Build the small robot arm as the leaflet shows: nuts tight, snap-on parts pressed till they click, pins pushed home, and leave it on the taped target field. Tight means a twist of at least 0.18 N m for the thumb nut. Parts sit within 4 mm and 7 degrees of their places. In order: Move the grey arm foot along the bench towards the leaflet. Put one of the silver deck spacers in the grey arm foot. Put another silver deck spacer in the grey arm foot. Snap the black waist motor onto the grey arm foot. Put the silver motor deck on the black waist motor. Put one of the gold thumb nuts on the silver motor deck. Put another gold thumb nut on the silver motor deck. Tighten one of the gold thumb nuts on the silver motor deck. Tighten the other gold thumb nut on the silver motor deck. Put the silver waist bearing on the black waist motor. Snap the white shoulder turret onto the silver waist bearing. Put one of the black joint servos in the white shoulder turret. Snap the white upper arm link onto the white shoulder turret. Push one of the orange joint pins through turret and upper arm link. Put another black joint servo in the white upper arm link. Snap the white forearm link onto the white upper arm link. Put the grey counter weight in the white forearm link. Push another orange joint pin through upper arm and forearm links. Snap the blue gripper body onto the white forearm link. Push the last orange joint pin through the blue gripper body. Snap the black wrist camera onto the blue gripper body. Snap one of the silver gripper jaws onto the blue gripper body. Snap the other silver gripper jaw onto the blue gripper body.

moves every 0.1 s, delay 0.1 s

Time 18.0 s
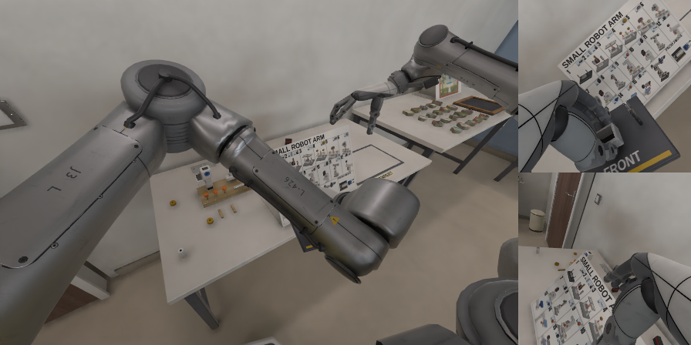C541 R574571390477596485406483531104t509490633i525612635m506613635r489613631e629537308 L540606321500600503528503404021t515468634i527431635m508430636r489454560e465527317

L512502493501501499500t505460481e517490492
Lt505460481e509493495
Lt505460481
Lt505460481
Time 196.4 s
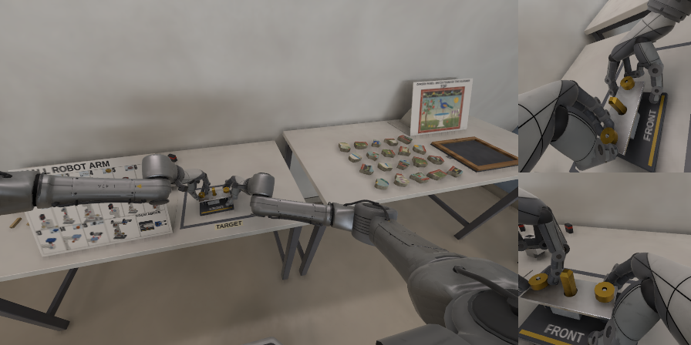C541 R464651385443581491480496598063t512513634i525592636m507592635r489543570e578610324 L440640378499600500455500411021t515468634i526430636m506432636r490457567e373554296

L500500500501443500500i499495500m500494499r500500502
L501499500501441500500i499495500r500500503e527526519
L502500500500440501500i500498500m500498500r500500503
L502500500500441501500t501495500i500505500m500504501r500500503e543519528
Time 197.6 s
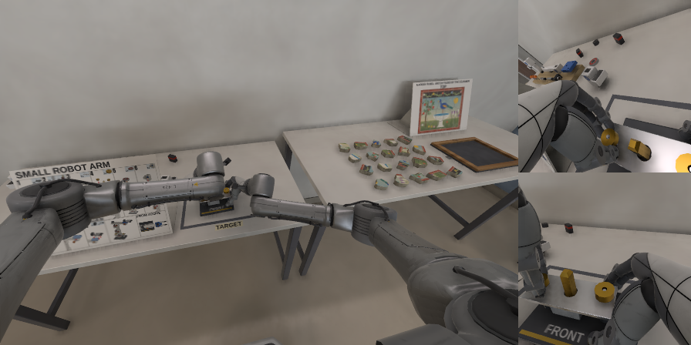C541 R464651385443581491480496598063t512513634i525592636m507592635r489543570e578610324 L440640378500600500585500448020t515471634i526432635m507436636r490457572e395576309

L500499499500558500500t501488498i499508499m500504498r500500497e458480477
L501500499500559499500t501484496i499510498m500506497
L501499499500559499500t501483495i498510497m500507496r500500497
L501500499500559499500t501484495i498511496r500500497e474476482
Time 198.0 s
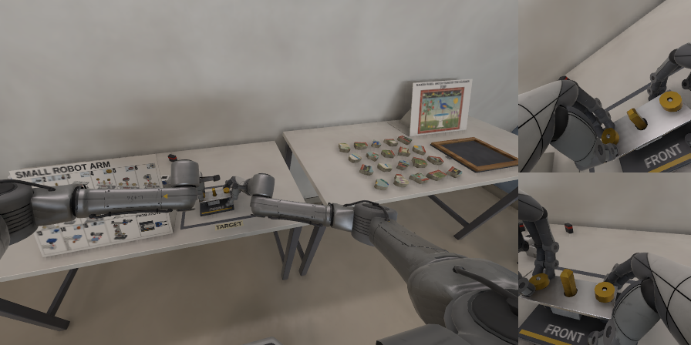C541 R464651385443581491480496598063t512513634i525592636m507592635r489543570e578610324 L440640379499600500522500402017t516468634i526433636m506436635r490457569e380568301

L502500498499559498500t501485495r500500497
L502499498500551498500t501485495i498512496m500507497r500500497
L502499499500529498500t500486496i498513496r500500497
L502499498500510498500t500486496r500499497
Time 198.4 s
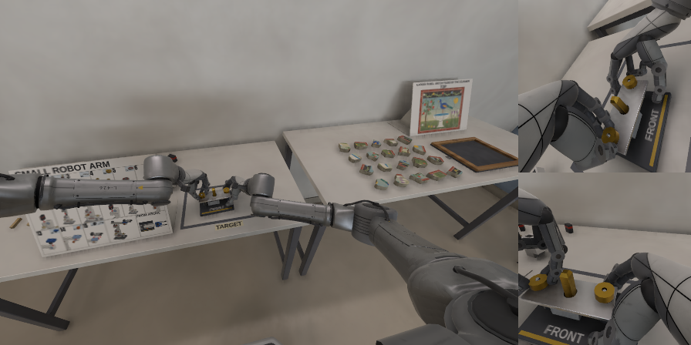C541 R464651384443581491479496598064t512512634i525592636m507592635r489543570e578610324 L440640378499600501449500414016t516467634i526432636m506437635r490457565e373555296

L502499498t500486496r500499497
Lt500486496
Lt500491498i499508498m500504499
L502499497t500499500i500501500m500501500r500500501
L502499496t500501500i500499500m500499500
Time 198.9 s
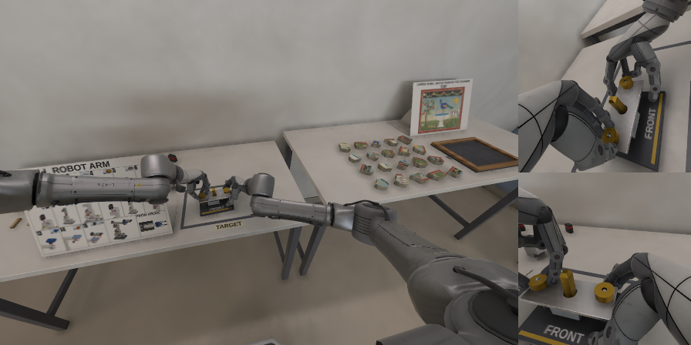C541 R464651384443581491479496598064t512512634i525592636m507592635r489543570e578610324 L440640378500600501446500416016t516467634i526432636m507437635r490456562e373553296

hold
Lt500501500i500500499m500500499
Lt500502500m500501499
Lt499504500i499497500m500498499
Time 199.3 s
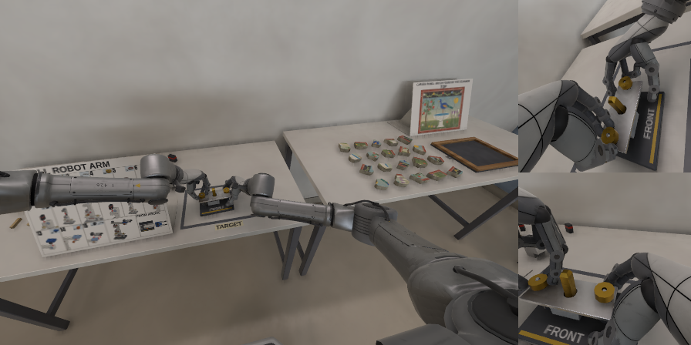C541 R464651384443581491479496598064t512512634i525592636m507592635r489543570e578610324 L440640378500600501446501416021t516468634i526429636m506433636r490456563e373553296

Lt499508500i499492500m500491499r500501504
Lt499508500i499492499m501488498r500501506
Lt499505500i500496499m501490499r500501506
Lt500501500m500497500r500500504
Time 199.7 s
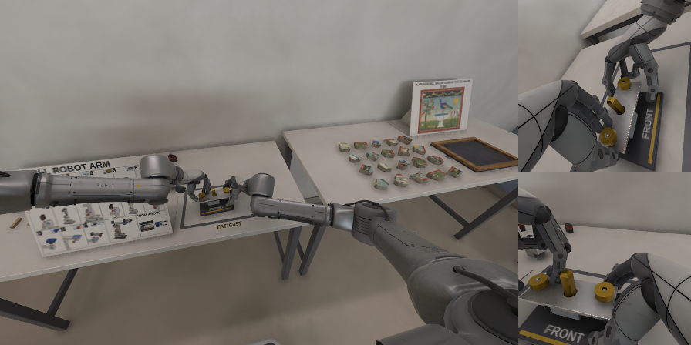C541 R464651385443581491479496598063t512513634i525592636m507592635r489543570e578610324 L441640378500600500446500416035t514475634i525423636m506425635r490457566e373553296

Lm500501501r500500503
hold
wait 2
L501501500
L501501501
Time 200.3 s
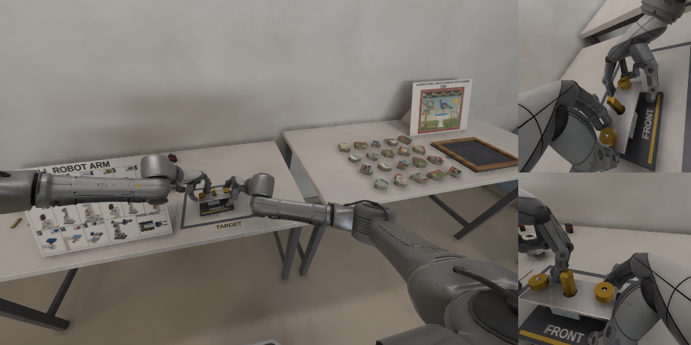C541 R464651385443581491479496598063t512513634i525592636m507592635r489543570e578610324 L440640378500600500447500415038t514476634i525422635m507422635r490457571e373553296

hold
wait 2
Lt500498500i500502500m500502500
L501500500500497500500t500497500i500501500m500501500
L501500500500482501500t501484497i499507499m500508498r500499498
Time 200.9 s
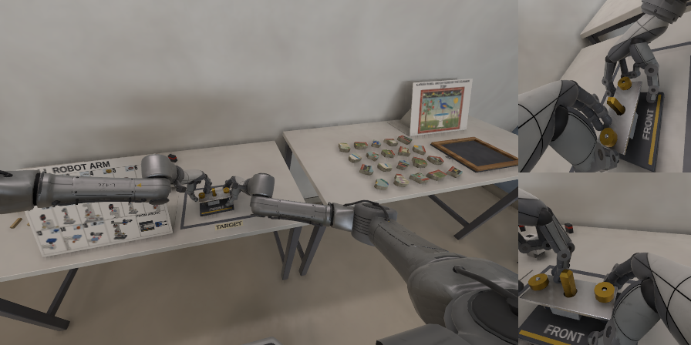C541 R464651385443581491479496598063t512513634i525592636m507592635r489543570e578610324 L441640378500600500447500415037t514476634i525422635m507422635r490457571e373553297

L501500500500465500500t500499500i500501500m500502500r499500500e501530498
L500500500501455500500t500493498i500504499m500504499r500500499
L501499500501454500500t499506501i501499501m500498501r500500501
L502500500500454500500t499504501e522522515
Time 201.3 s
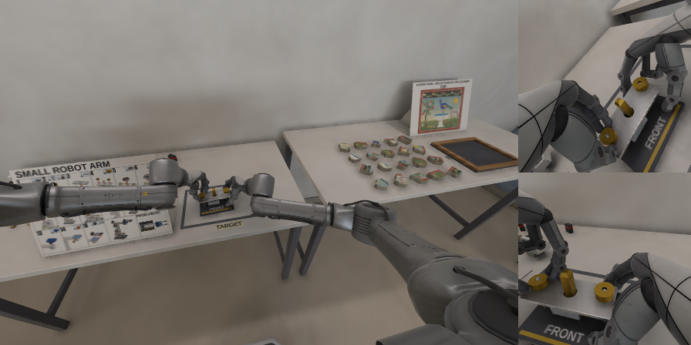C541 R464651385443581491479496598063t512513634i525592636m507592635r489543570e578610324 L441640378500600500484500401027t515470633i525426635m507427634r489457571e374563296

L502499500500457501500t499506502r500500501
L501499500500472501500t500502500
hold
L500500500500498501500t500499500
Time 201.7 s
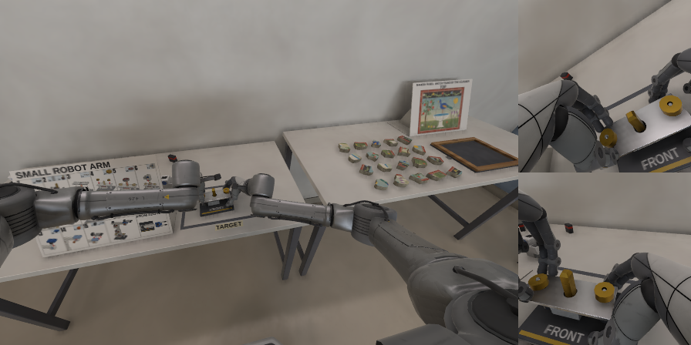C541 R464652385443581491479496598063t512513634i525592636m507592635r489543570e578610324 L441641378501600500539500408032t514474634i526426635m507426635r489457571e381570301

Lt500498500i500502500m500501500
Lt501496500i500505500m500504500
Lt501495500i500505500
Li500506500m500504500
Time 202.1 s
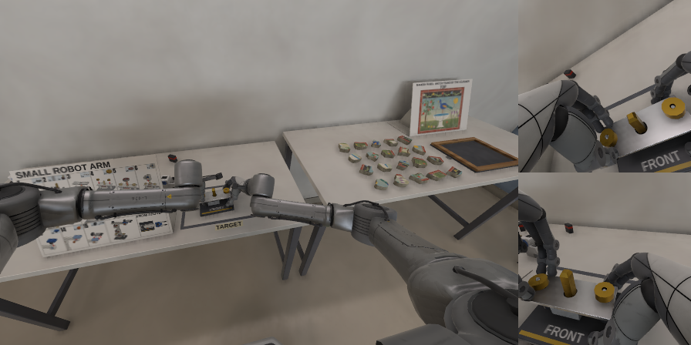C541 R464652385443581491480496598064t512513634i525592636m507592635r489543570e578610324 L441641378500600500541500409029t515472634i526428636m507427635r489457571e382570301

Lt501496500i500506500m500504500
Lt500501500i500506500m500504500
Li500501500m500505500
L500500499t501492498i499505498m500503499
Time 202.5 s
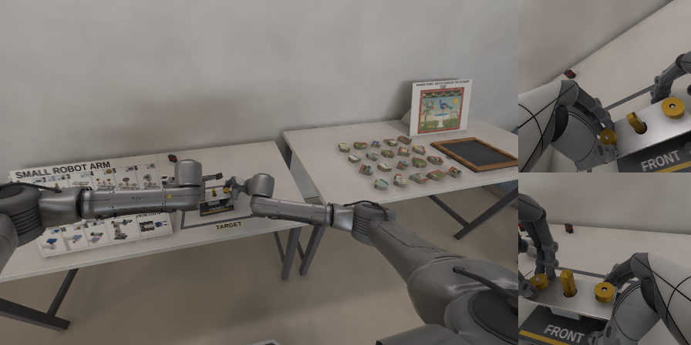C541 R464652385443581491480496598064t512512634i525592636m507592635r489543570e578610324 L441641378500600500541500409021t515470634i526434636m507432635r489457571e382570301

Lt503475492i497512495m499510495r500500497
Lt503468488i497516494m499513493
Lt503471489i497516494r500500497
Lt503472489r500500497
Lt503470488i497518493m500514494r500500497
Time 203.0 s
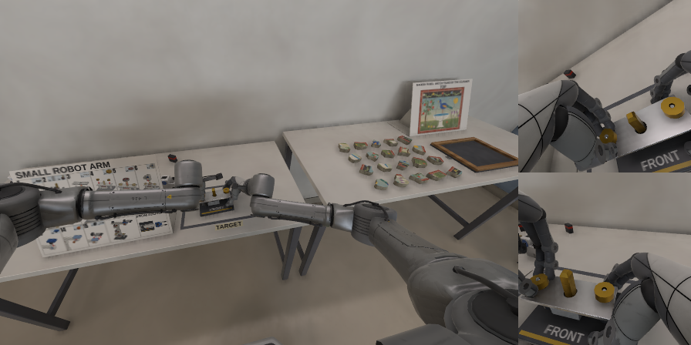C541 R464652385443581491480496598064t512512634i525592636m507592635r489543570e578610324 L441641378500600500541500409016t516467634i526435635m506434634r489457568e382570301

Lt503466486i496520492m499515493r500500497
Lt504463483i496521491m499517492r500500497
Lt504461481i495522490m499518491r500499497
Lt504461481r500499497
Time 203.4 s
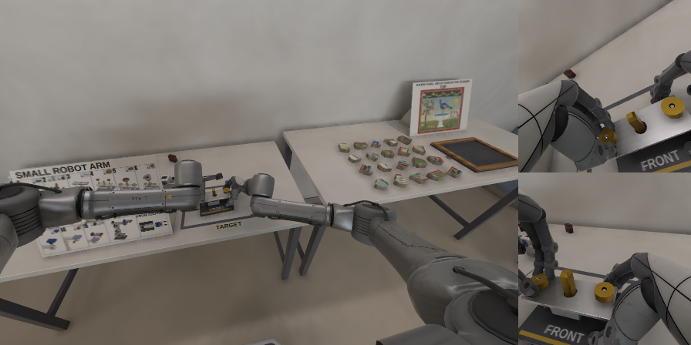C541 R464652385443581491480496598064t512512634i525592636m507592635r489543570e578610324 L441641378500600500541500409015t516466634i526435635m505434634r489456565e382570301

Lt504461481
L499499500500503500500t504461482i498524490r500499498
L499499500500518500500t503461482e490492494
L499500500500534500500t503461481r500499499
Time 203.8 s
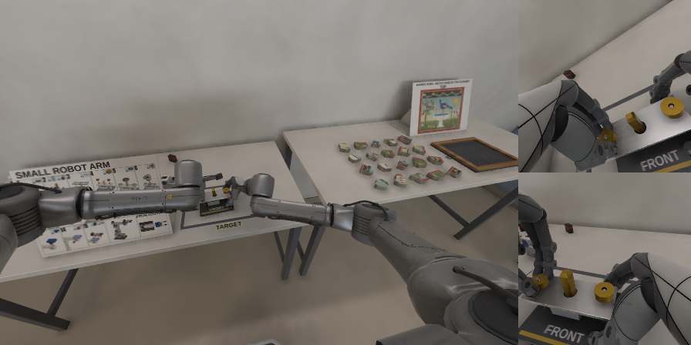C541 R464652385443581491480496598064t512512634i525592636m507592635r489543570e578610324 L441641378500600500539500408016t516466634i523434635m505435634r489455562e381570301

L499500499500544500500t503461481r499499499e479482486
L499500499500546500500t503461481m501516492
L499500500500547500500t502461482
L500500500500544499500t502461482e498466502
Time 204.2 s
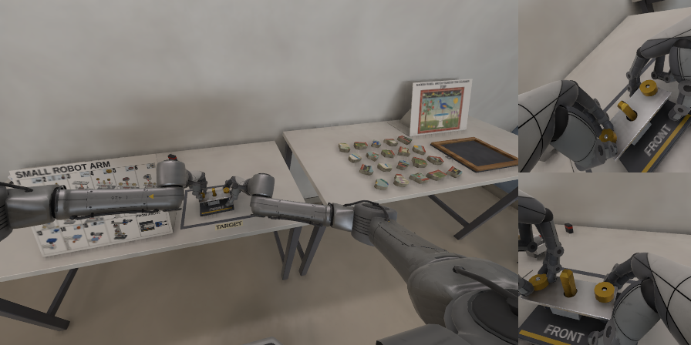C541 R464651385443581491480496598063t512513634i525592636m507592635r489543570e578610324 L441640378499600500486500401016t516466634i523433636m505435634r489454560e374563296

L501500499500529499500t502461481
Lt501470488i499520492m499510495
L502500498500503499500t500489497i501507498m499503499
Lt500501500i500501500m500499500
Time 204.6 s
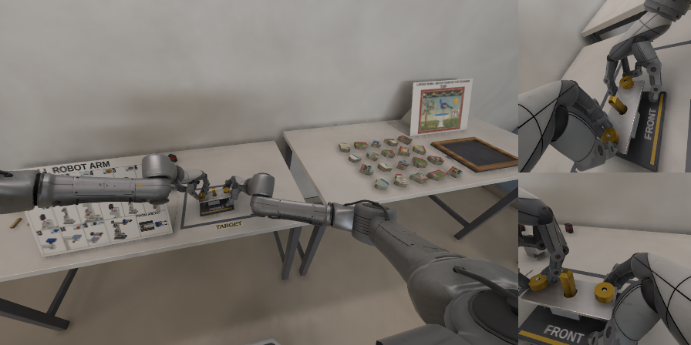C541 R464651385443581491480496598064t512512634i525592636m507592635r489543570e578610324 L440640379499600500448500415016t516467634i522432636m507437634r488454560e373553297

Li500501500
Lt500501500i500500499m501499500
Lm500499500
Lt500502500i500498500m500497500
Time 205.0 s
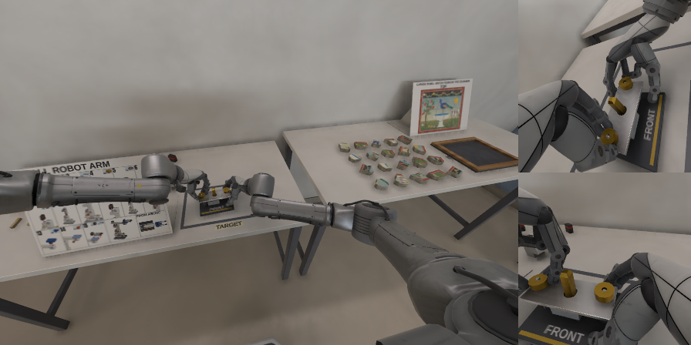C541 R464651385443581491479496598064t512512634i525592636m507592635r489543570e578610324 L441640378500600501447501415021t515469634i523430636m507434634r488454560e373553296

Lt499505500i500494500m500493500r500501503
Lt499509500i501491500m500487501r501502506
Lt499506500i502492500r501502508
Li502497500m500495501r501502507
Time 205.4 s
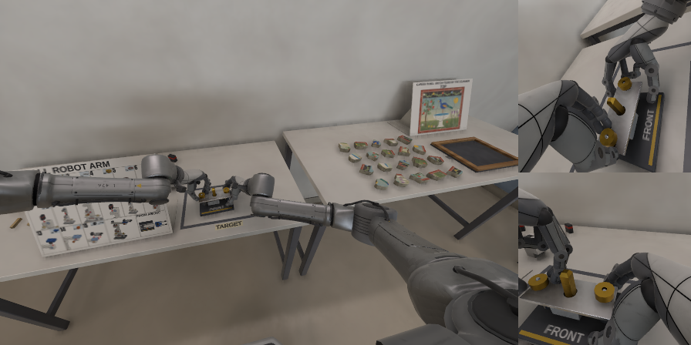C541 R464651385443581491480496598064t512513634i525592636m507592635r489543570e578610324 L441640378500600500447501415032t515474634i523425636m507426635r489455563e373553297

Lt500499500r500501505
Lt500499500m500502500
Lt500497500i501503500r500500502
Lt500499500i500501500
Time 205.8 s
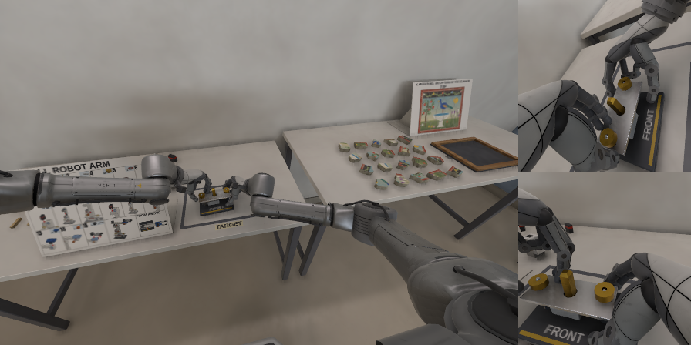C541 R464651385443581491480496598064t512513634i525592636m507592635r489543570e578610324 L441640378500600500447501415037t514476634i525422636m507422635r489457571e373553297

Lt501489498i500506499m499505499r500499499
Lt500499500i500502500m500502500r500499500
Lt500496499i500504499m500503499
Lt499504501i500499500m500500501r500500501
L501500499500497501500
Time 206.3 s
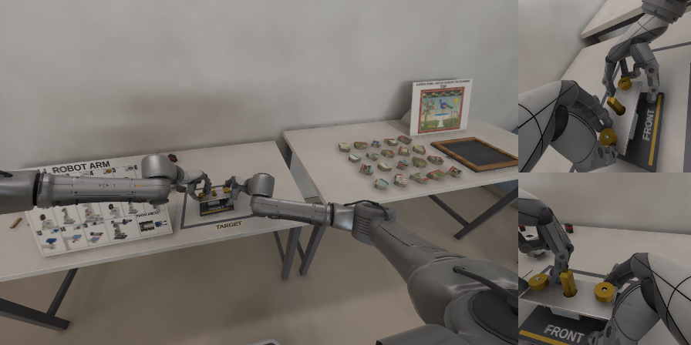C541 R464651385443581491480496598064t512513634i525592636m507592635r489543570e578610324 L441640378500600500447500415029t515471634i525426635m507425635r489456571e373553297

L501500499499482501500
L501500500500465500500t500501500
L500500500501456500500e506532501
L500500500501453500500m500500499
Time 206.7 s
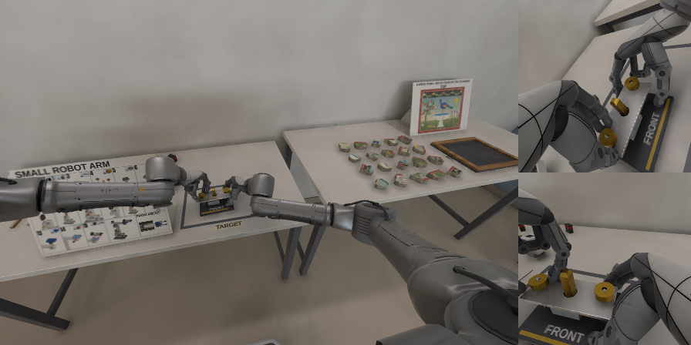C541 R464651385443581491480496598063t512513634i525592636m507592635r489543570e578610324 L441640378500600499468499405032t515473634i525425635m507425636r489456571e373560296

L501500500500453500500
L501500500500457500500e525517518
L501499500500472501500
hold
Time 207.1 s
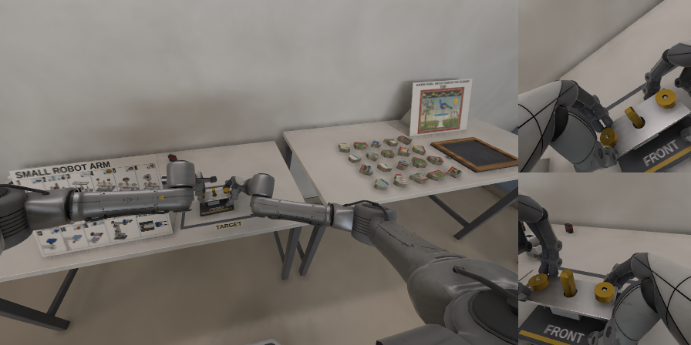C541 R464651385443581491480496598064t512513634i525592636m507592635r489543570e578610324 L441641378501600500532500405032t515473634i525425635m507426635r489456571e379569300

hold
Lt500499500i500501500m500501500
Lt501496500i500504500m500504500
hold
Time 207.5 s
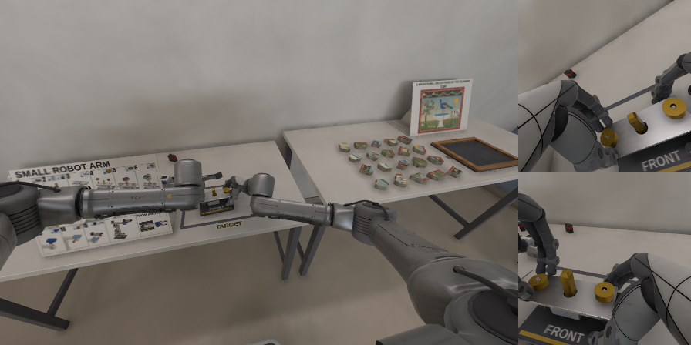C541 R464651385443581491480496598064t512513634i525592636m507592635r489543570e578610324 L441640378500600500541500409032t515473634i525426635m507426635r489456571e382570301

Lt501496500i500504500m500504500
Lt501497500i500504500m500504500
Lt500501500i500504500m500504500
Li500504500m500504500
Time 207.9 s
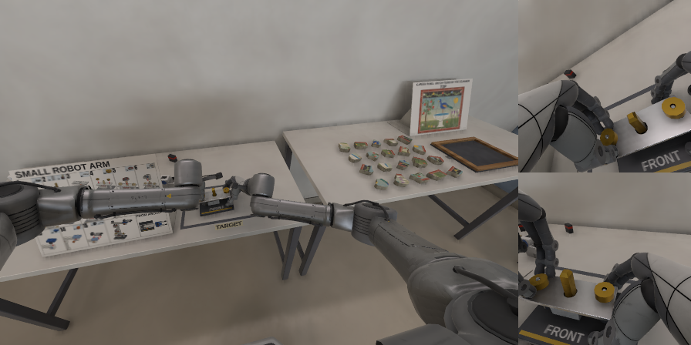C541 R464651385443581491480496598064t512513634i525592636m507592635r489543570e578610324 L441640378500600500541500409023t515470634i525431635m507431635r489456571e382570301

Li501500500m500504500
Lt501485496i499507498m500506498r500500499
Lt503469489i498514495m499512494r500500497
Lt504464485i497517493m499516491
Lt504465485i497517493r500500497
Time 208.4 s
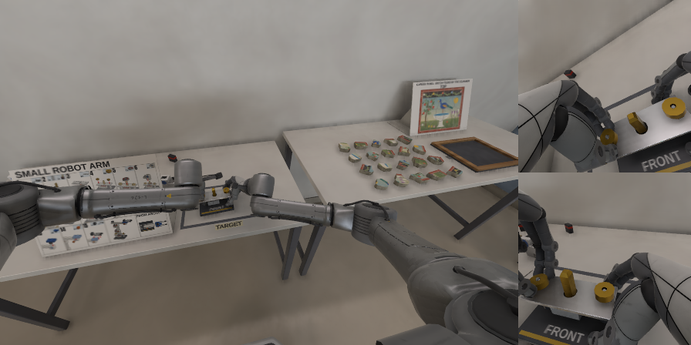C541 R464651385443581491480496598064t512513634i525592636m507592635r489543570e578610324 L441640378500600500541500409018t516468633i526433635m507434635r489456570e382570301

Lt504461482i496520492m500518491r500500497
Lt504461482i496521492r500500497
Lt504461482r500500497
Lt504461482m497518491r500500497
